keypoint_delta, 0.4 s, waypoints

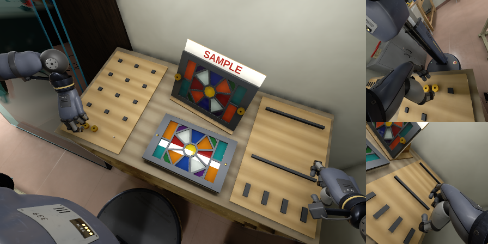R 353 596 70, 0 100 0, 20 0 98, 29, tips 16 16 107, 16 78 108, 7 44 74, -10 40 66, -21 39 60. L -397 642 305, 0 100 0, -13 0 99, 35, tips 15 -22 124, 23 -72 125, 6 -72 126, -10 -40 66, -21 -39 59. Base. Camera 708, -2 91 42, 100 3 0

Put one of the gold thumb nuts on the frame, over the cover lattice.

R499500500500499496501500505t500499500i499500500m500500499r500500500l500500500 L499542502501500495499500504t500500500i500500500m500501499r500500501l499500500 B500500500
